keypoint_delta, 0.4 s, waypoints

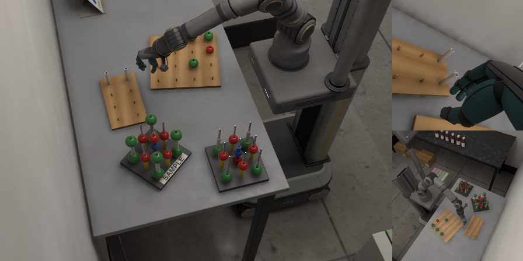R -152 1364 1126, 1 100 2, -92 0 39, 22, tips 13 22 105, 17 57 105, 3 57 105. Base. Camera 1484, 1 84 54, 100 -1 0

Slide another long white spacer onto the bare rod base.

R424514558503499493496500498t500500500i500500500m500500500 B500500500
